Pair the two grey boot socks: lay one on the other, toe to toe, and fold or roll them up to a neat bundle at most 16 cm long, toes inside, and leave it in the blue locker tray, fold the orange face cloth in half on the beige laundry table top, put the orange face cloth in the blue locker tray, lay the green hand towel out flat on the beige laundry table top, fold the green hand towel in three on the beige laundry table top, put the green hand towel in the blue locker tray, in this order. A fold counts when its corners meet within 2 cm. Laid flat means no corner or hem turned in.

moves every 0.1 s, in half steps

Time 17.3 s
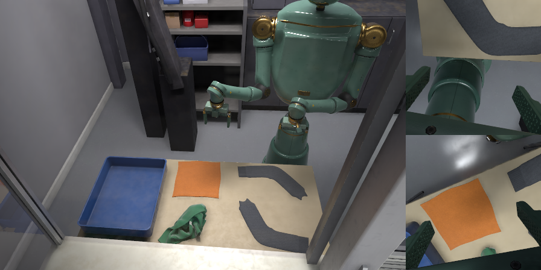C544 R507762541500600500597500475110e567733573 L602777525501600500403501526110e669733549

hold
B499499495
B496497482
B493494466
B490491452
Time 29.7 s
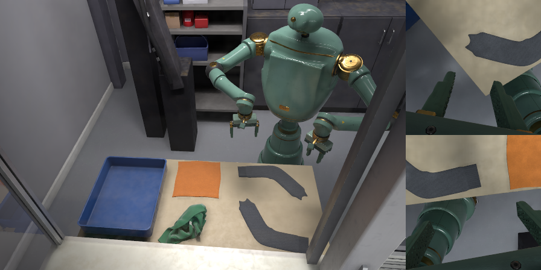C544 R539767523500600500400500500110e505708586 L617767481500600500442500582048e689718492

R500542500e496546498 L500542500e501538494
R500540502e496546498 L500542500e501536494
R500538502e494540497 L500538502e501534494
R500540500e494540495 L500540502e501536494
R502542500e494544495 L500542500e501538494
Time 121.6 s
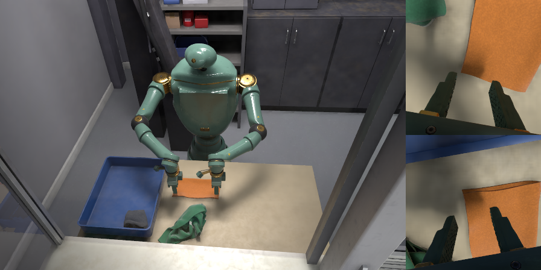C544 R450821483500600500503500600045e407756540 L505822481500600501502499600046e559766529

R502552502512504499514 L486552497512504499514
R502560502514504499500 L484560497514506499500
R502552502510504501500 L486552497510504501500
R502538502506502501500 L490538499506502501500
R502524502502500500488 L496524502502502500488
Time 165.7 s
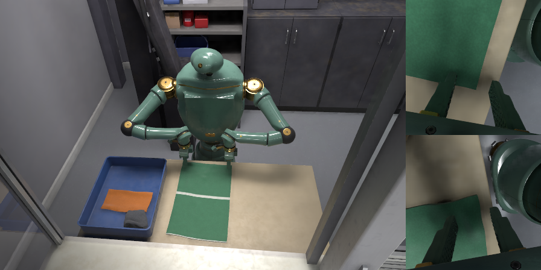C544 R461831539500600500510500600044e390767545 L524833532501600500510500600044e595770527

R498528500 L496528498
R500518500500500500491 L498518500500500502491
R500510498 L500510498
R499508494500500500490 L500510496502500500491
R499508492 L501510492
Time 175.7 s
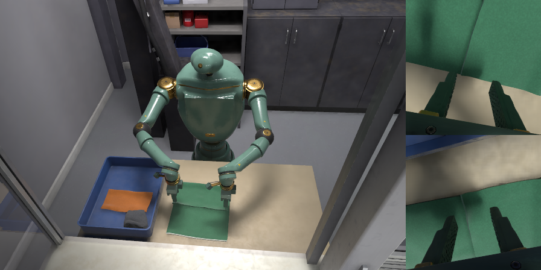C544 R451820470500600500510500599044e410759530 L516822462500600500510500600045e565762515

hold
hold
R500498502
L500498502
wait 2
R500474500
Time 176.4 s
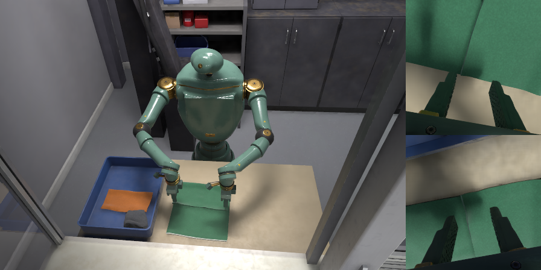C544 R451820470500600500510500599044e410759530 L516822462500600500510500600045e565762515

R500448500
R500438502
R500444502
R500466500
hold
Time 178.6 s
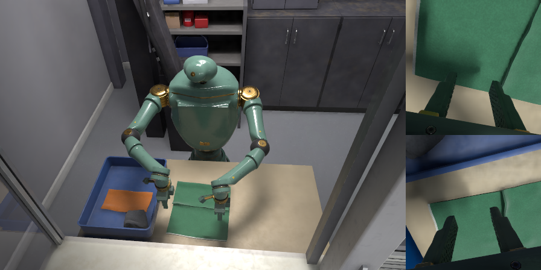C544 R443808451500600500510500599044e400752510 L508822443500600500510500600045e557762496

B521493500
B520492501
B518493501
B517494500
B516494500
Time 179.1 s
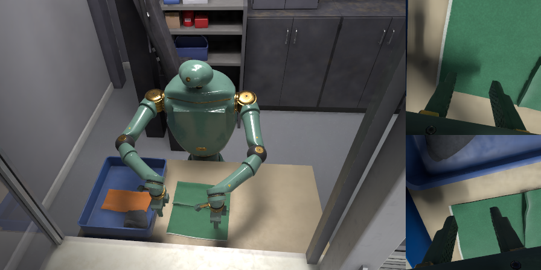C544 R438808441500600500510500600044e396752499 L503822432500600500509500600045e552762486

B515495501
B513496500
B510496500
B508497500
B506498500
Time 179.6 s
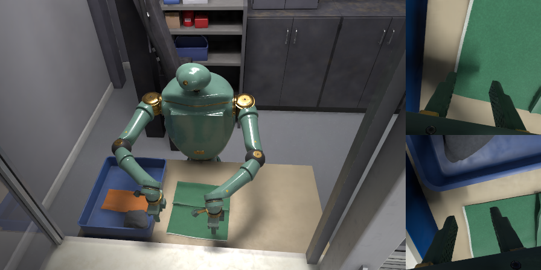C544 R435807434500600500510500600044e393752493 L501822426500600500509500600045e549762480

hold
hold
hold
hold
hold
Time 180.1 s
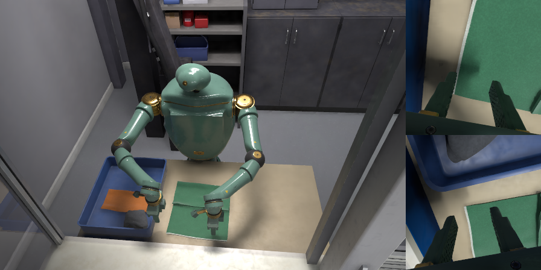C544 R435807434500600500510500600044e393752492 L500822426500600500509500600045e549762479

R525532492500504500500 L519508488500504500500
R550566482500508500500 L540516475498508500500
R560580479500508500500 L547522470488508501500
R556574481500508500500 L545518470480508502500
R533544491 L527508484484504501500
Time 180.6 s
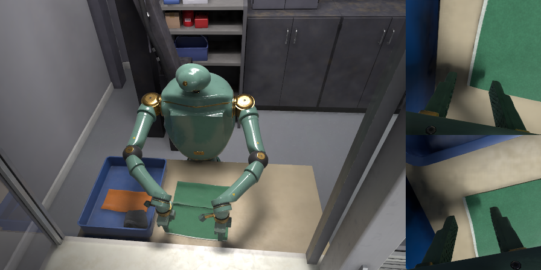C544 R446823429500600501516499599044e407761489 L510826419499600492515508599045e554764480

R512514497 L508502497
R500502500
R498500500498500500500
hold
R502498502
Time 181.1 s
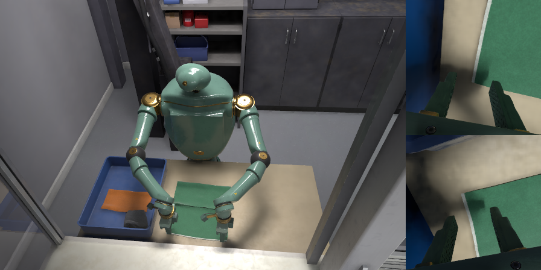C544 R448825429500600500516500599044e409762489 L511826419499599490516510598045e556765481

hold
R498510500500498500500 L500510502502500500500
R496530498500496500500 L501530506506498501500
R496542498500496500500 L501542508510496501500
R496540500 L501540506508496499500
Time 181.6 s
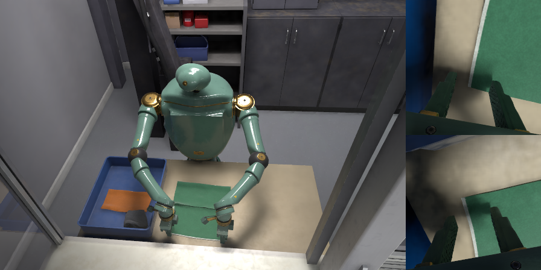C544 R447831428500600500514500599044e411765490 L511832420499600494514506599045e553767481

R498530500498498500500 L500530504504496498500
R498522500 L500520502502498500500
R500512502500500500491 L500512504504500500491
R499512506 L501512506506500501500
R499512508500500500487 L501510508506500499484
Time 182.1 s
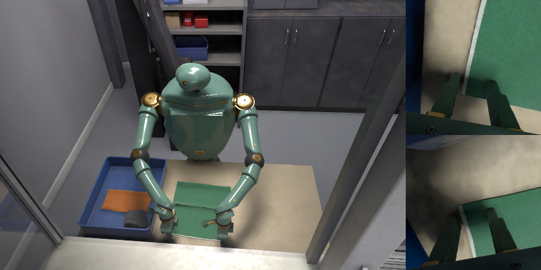C544 R447835429500600500513500599035e412767490 L511836421499600499512501599035e549769481

R499512510 L501510508
R499512508500500502490 L501510508500500500490
R499512512 L503508510500500500490
R499512510500500500492 L503508510500500500492
R499512510500500500492 L501508510500500500492
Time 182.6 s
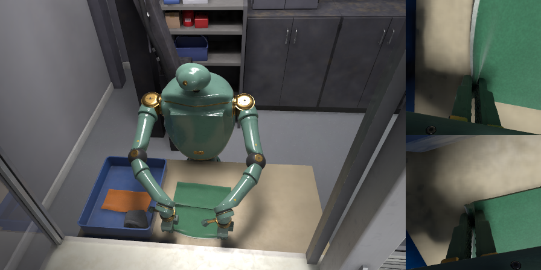C544 R447835431500600500513500599007e409767491 L511836423500600500512500599006e552769481

R499512510 L501508508
R499512512 L501508510
R499512510 L501508510
R499510508
L502506504
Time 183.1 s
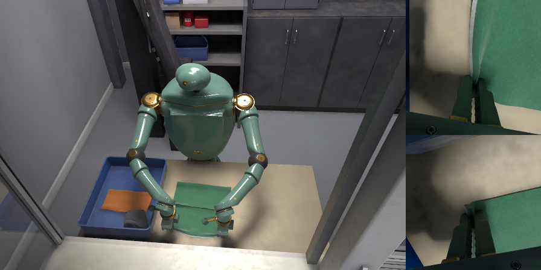C544 R447835433500600500513500599006e407767491 L511836424500600499512501599006e554770482

hold
hold
hold
R500488522 L504484520
R504466545 L508462543
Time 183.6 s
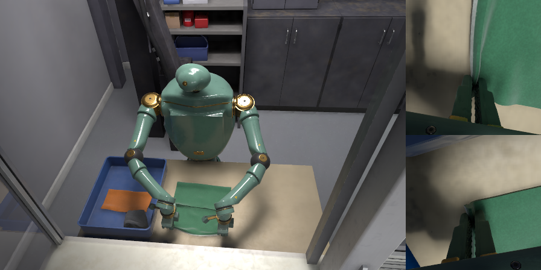C544 R448833436500600500513500599006e405767492 L512834427500600500512500599006e556769482

R505446557e445468505 L509444555
R505438563 L509438561
R506434569 L510438567e557462509
R508434571 L512436569
R507436577 L511436575
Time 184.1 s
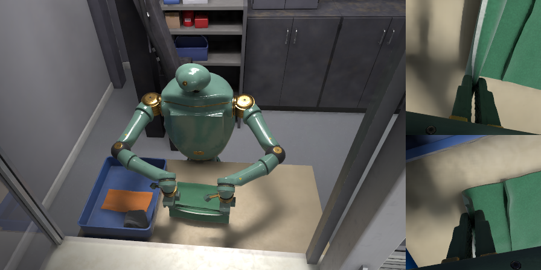C544 R450816453500600499513501599006e391757494 L514817445500600499512501599006e573761485

R507444579 L511444577
R507464583 L513464581
R508486587 L513488585
R508510589 L513512585
R508530587 L515532584
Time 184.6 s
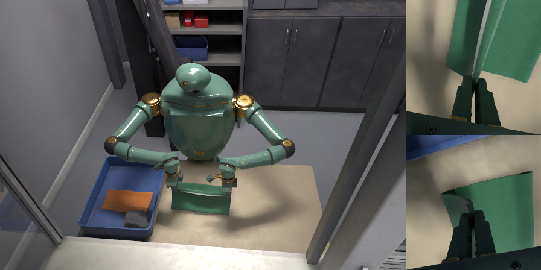C544 R453812476500600499513501599006e384751497 L518813467500600499512501599006e585756490

R507546581 L513548577
R506548567 L510550567
R504530543 L506532543
hold
hold
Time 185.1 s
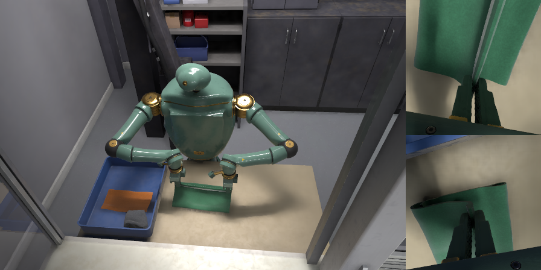C544 R454820487500600500513500599006e383757498 L519821478500600500512500599006e590761495

R498500500
hold
R500504504 L502502504
R499520514 L501520516
R500536526 L502538528
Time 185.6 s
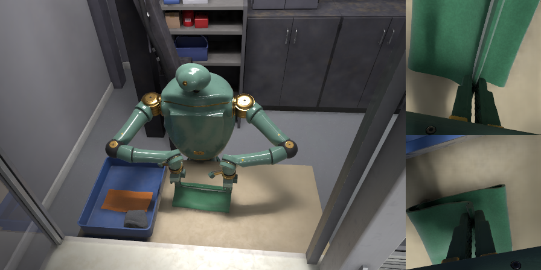C544 R454823489500600500513500599006e383758498 L519824480500600500512500599006e590763496

R499546532 L501546534
R499544530 L503544532
R498526520 L502528522
hold
hold
hold
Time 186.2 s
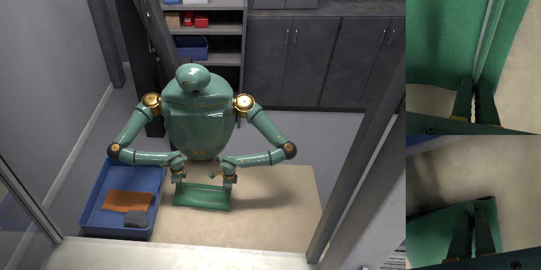C544 R454830494500600500513500599006e383764500 L520832486500600500512500599006e591768498

R500500502500500500520 L502500500500500498520
hold
L500498500500500500500
hold
R500492504 L499492506
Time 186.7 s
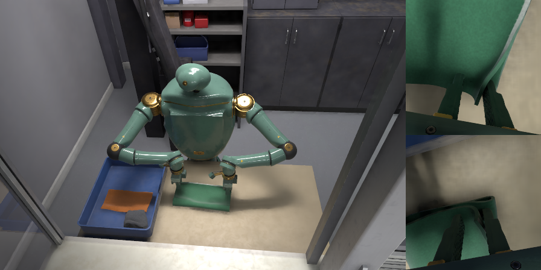C544 R454830494500600500513500599026e383764500 L520832486500600500512500599026e591768498

R501480512 L501480512
R501464516500500502518e499482494 L505464516500500500518
R497450516 L507450517
R497458512 L505458512
R497478506 L501478506
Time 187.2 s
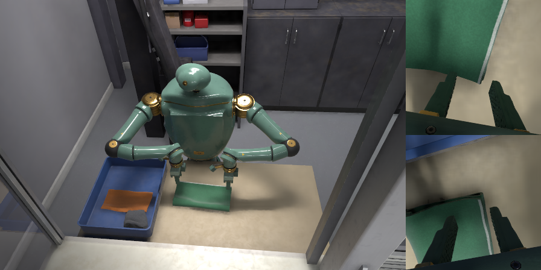C544 R454821498500600500513500599044e382758499 L521822489500600500512500599044e593762498

hold
R500500500
hold
hold
hold
R506524505490500501503 L493526505490500501503
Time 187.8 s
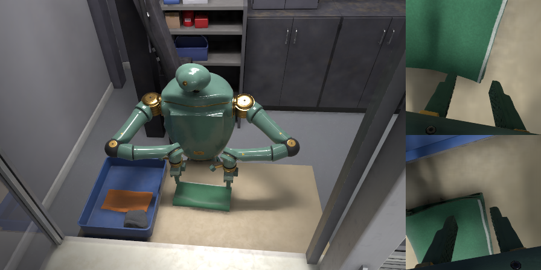C544 R454821498499600499513501599044e382758499 L521822489500600499512501599045e593762497

R511550507480500502506 L487550509480500502506
R513556507478500502500 L485554511478500502500
R511548507480500502500 L485550509480500502500
R506536505488500501500 L491538507488500503500
R502524502494500499490 L498524504494500501490
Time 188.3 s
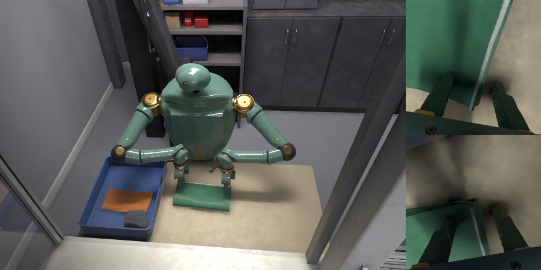C544 R456834499497599483513517598050e387768499 L518835491498599483512517598050e591772500

R500512498 L498512498
R499504494500500500487 L497508490500500500489
R499504490 L497506488
R499504488502500500490 L499504490500500500490
R499504488 L499506488
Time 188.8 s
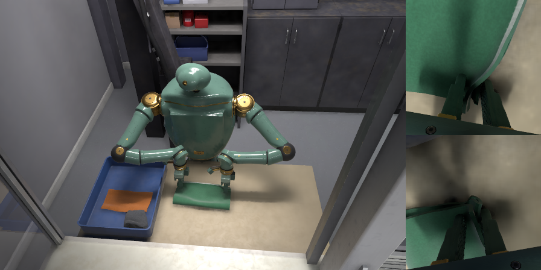C544 R456834497498598482513518598021e387768499 L517835489498598482513518598021e590773500

R497506490502500500490 L499506490502500500490
R497506490 L499506488
R497506490502500500493 L499508488502500500493
R497506488500500500493 L499508488502500500493
R497508488500500500495 L501508488502498500495
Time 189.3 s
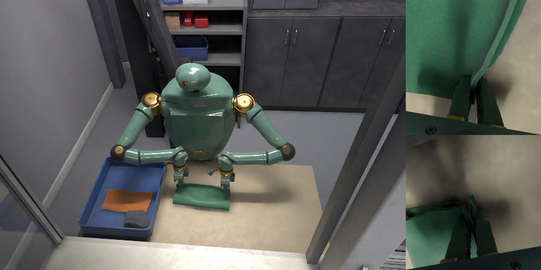C544 R456834495498598482512518598008e386768499 L517835487498598483513518598009e590772500

L501508490500498500495
L503508494
R498508496 L502508498
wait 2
R496486480 L500486480
R493462461 L497462464
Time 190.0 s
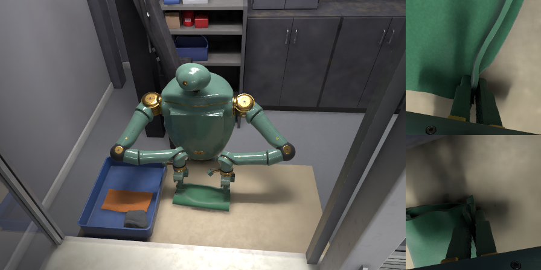C544 R456832493498598482512518598007e386766499 L517834485498598482512518598008e590771499

R494444455504500500500 L496442455504500498500
R496432457506500501500 L496430459506500499500
R495422461508500499500 L495422463508500499500
R495416465512500499500 L497418466512500499500
R496414480516500497500e496444496 L498412480516502497500
